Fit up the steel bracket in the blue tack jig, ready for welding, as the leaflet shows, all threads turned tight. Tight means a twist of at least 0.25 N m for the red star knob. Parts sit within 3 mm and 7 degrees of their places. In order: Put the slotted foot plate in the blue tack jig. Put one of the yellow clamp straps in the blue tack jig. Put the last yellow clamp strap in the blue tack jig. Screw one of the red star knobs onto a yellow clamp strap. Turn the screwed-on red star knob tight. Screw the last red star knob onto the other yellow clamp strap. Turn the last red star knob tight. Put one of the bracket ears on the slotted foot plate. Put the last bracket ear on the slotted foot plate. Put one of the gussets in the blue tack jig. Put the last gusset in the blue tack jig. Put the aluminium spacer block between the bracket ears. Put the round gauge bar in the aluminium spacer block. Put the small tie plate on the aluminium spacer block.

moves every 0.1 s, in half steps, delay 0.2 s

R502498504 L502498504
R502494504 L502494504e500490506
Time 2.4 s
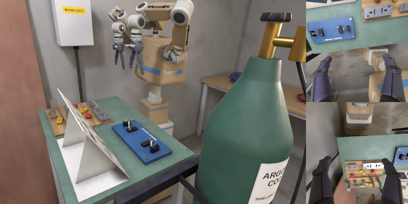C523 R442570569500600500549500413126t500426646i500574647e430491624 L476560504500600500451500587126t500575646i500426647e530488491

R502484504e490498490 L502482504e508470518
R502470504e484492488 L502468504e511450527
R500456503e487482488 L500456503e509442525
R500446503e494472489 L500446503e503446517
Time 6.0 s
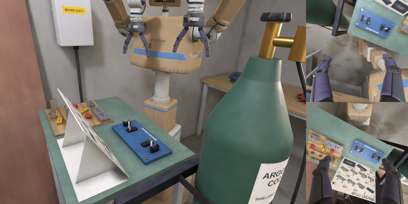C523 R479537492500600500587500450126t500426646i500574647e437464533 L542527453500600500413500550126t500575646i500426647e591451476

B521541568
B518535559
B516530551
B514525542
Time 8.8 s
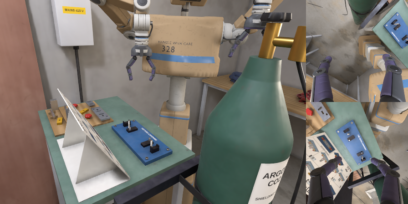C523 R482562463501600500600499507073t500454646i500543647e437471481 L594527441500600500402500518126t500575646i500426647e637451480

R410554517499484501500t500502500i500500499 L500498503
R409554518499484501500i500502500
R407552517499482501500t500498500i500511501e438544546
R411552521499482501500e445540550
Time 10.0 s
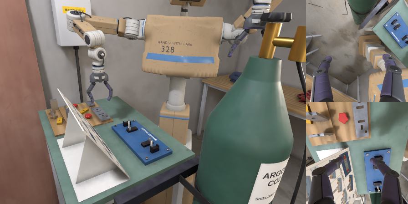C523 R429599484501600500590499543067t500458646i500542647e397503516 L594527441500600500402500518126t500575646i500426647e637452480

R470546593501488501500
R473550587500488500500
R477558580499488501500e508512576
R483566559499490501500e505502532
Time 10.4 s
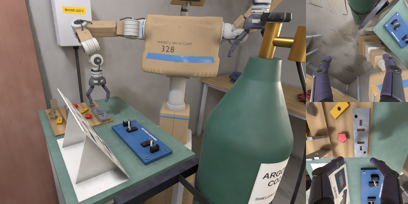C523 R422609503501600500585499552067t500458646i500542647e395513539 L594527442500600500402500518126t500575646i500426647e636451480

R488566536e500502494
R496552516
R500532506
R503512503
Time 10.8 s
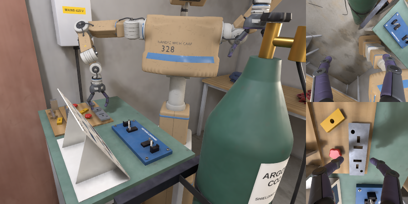C523 R418624514500600500582499557067t500458646i500542647e396515547 L594527441500600500402500518126t500575646i500426647e636451479

R503500503
hold
hold
hold
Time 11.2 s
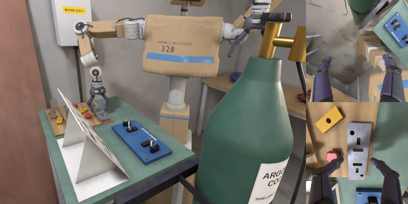C523 R418627514500600500582500557067t500458646i500542647e395516545 L594527441500600500402500518126t500575646i500426647e636451480

hold
R504496501
R504494501
hold
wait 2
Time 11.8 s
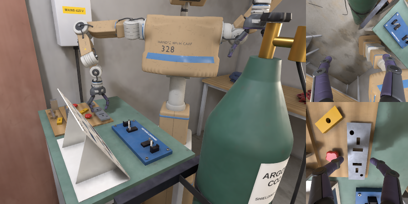C523 R418626514500600500582500557067t500458646i500542647e395516545 L594527441500600500402500518126t500575646i500426647e636451480

R506508500501498501500
R508520500
R506524500
R503522500t500505500i500495500
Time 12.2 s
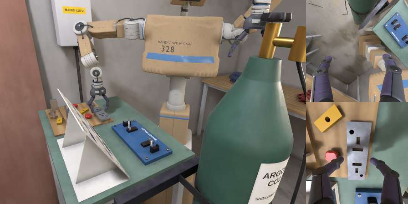C523 R419628514500600500582500557067t500458646i500542647e395516544 L594527442500600500402500518126t500575646i500426647e636451480

R503512503
R503502503t500505500i500495500
R503500503t500505500i500495500
Rt500505500i500495500
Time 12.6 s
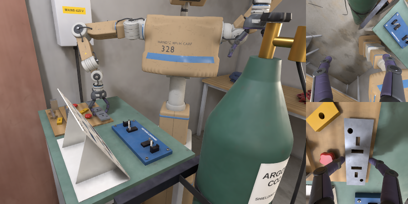C523 R419632514500600501582500557059t500462646i500538647e395518539 L594527441500600500402500518126t500575646i500426647e636451480

R501500501t500500499i500495500
Rt500506499i500491499
Rt500519495i500474493
R501494501t500530491i500460485
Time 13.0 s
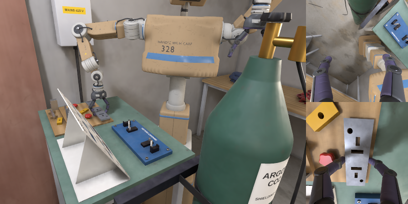C523 R419633514500600500582500558055t500463646i500535647e395519539 L594527441500600500402500518126t500575646i500426647e636451480

R501486501t500532489i500456481
R503472500t500533489i500455481
R511448494
R524432484
R543438463
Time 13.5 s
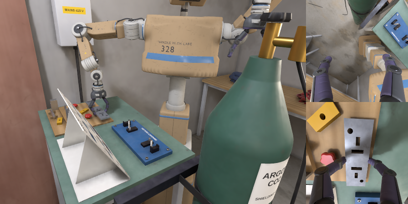C523 R419631514500600501582500557051t500466646i500534646e395518541 L593527441500600500402500518126t500575646i500426647e636451480

R562452443
R572466433e504524394
R577480430e516530378
R583490430e530528366
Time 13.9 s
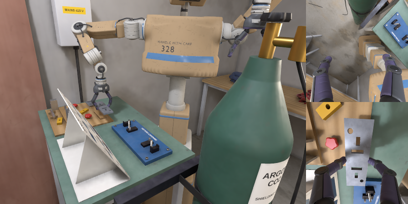C523 R427619506500600500582500557051t500466646i500534646e395517535 L594527442500600500402500518126t500575646i500426647e636451480

R581494428e541522369
R580494430e552516378
R579492431e560510389
R580492430499500499500e565508402
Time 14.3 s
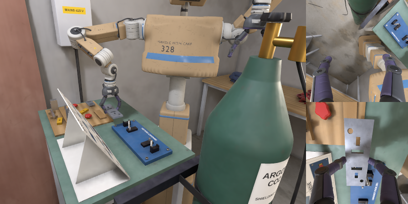C523 R443618491500600500582500557051t500466646i500534646e400523508 L594527441500600500402500518126t500575646i500426647e636451480

R579492431e572496409
R579492431e575484414
R577492430e578488426
R577492430e580498438
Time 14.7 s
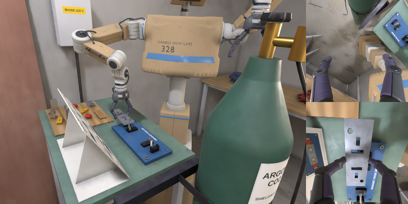C523 R460618475500600500582500557051t500466646i500534646e414525486 L594527441500600500402500518126t500575646i500426647e636451480

R576494431e579500448
R565504443e570506461
R551516455e559514473
R528520477e538516486
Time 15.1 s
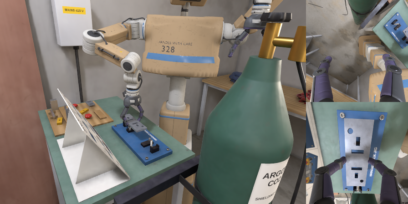C523 R477618460500600501582500557051t500466646i500534646e432524472 L594527441500600500402500518126t500575646i500426647e637451480

R510518493
R499508501
hold
hold
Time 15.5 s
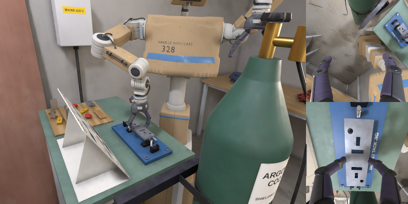C523 R484623453500600501582500557051t500466646i500534646e440527469 L594527441500600500402500518126t500575646i500426647e637451480

hold
R500494503
hold
R499494504
hold
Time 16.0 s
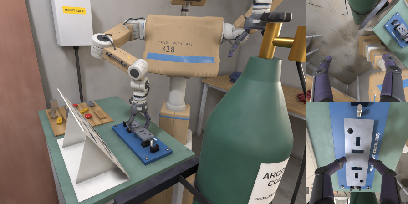C523 R484624453500600500582500557051t500466646i500534646e440528469 L594527441500600500402500518126t500575646i500426647e637451480

R499494504
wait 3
R499494501
R500496500501500501500
R500496500
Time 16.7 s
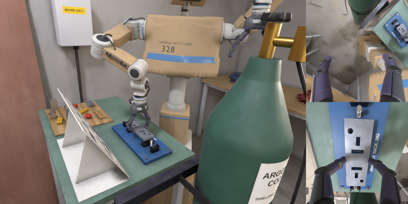C523 R484624454500600500582500557051t500466646i500534646e440528469 L594527441500600500402500518126t500575646i500426647e637451480

R500496500501500501500
R500498500
R499502501
R500508503
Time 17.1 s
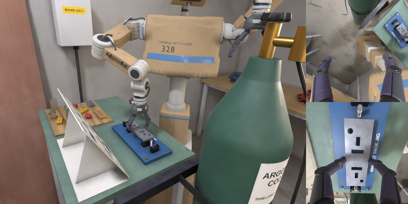C523 R484624453499600501582500557051t500466646i500534646e441528469 L594527441500600500402500518126t500575646i500426647e637451480

R500512503
R500514503
R499512501500500500500
R499504501
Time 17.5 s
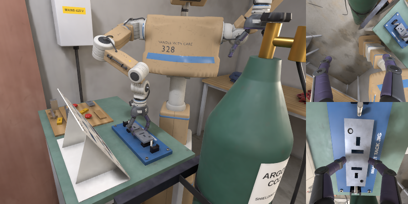C523 R484627453499600501582500557051t500466646i500534646e442530469 L594527441500600500402500518126t500575646i500426647e637451480

hold
hold
R500498503t500516496i500475493
R500496503t500499500i500499500
Rt500498500i500502500
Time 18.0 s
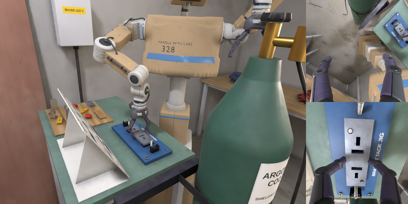C523 R484630453499600502582500557051t500466646i500534646e442531469 L594527441500600500402500518126t500575646i500426647e637451480

R499492501t500497500i500504500
R499482501t500493500i500507500
R497472506i500507500
R489452512500504500500t500496500i500504500
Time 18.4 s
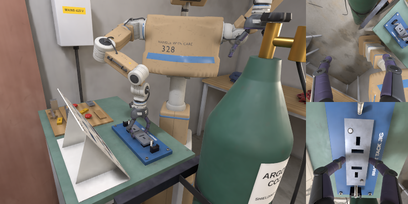C523 R484629453499600501582500557058t500463646i500537647e442531469 L594527441500600500402500518126t500575646i500426647e637451480

R475436521500508500500i500501500
R449450540500516500500e443464520
R424474557500522500500t500506500i500494500e427464533
R411490568501524499500t500512500i500488500e418476549
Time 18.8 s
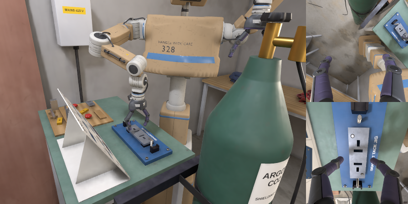C523 R480618456500600501584500554068t500457646i500542647e437526470 L594527441500600500402500518126t500575646i500426647e637451480

R410496569501526499500t500512500i500488500e414492565
R411500568500526500500t500511500i500488500e416496575
R413500569501526501500t500508499i500488498
R413500569501526501500t500503500i500496500
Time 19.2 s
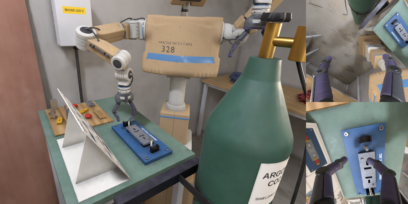C523 R461617469500600500593500537046t500469646i500531647e419521480 L594527441500600500402500518126t500575646i500426647e637452480

R413500569500526500500t500508498i500488497
R416500566500526500500t500500501i500501501
R414500568500526500500t500498501i500503501
R411500568500526500500
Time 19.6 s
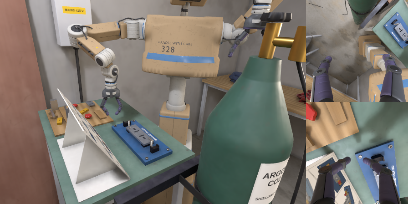C523 R443617484500600500598500518026t500478645i500520645e403520501 L594527441500600500402500518126t500575646i500426647e637452480

R411498568501526501500
R413498569501526501500
R414500568499526501500
R414500568499526501500
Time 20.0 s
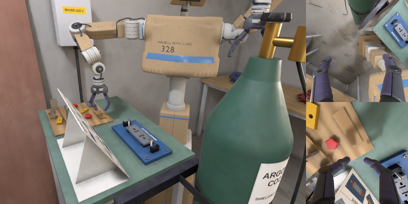C523 R423617498501600501600499499034t500474646i500525647e395517528 L594527442500600500402500518126t500575646i500426647e636452480

R416498566499526501500
R417498565499526501500e522492576
R418504563501526501500e519498559
R434526553500522500500
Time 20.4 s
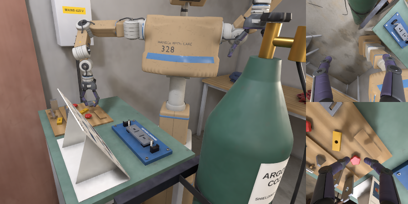C523 R404618512501600500598499479035t500474646i500525647e396513552 L594527442500600500402500518126t500575646i500426647e636452480

R454544537499514501500
R475542521500508503500
R492528509
R500512503
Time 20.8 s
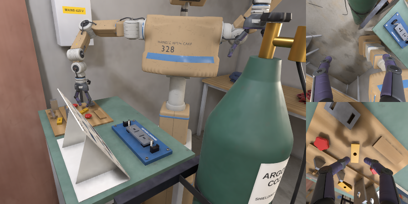C523 R391625522501600500594499466035t500474646i500525647e398513558 L594527441500600500402500518126t500575646i500426647e636451479

hold
hold
R503498503
hold
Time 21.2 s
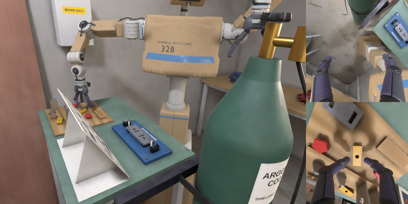C523 R390628523500600500594500465035t500474646i500525647e398514556 L594527441500600500402500518126t500575646i500426647e636451480

hold
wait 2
R504496501
R506494500
hold
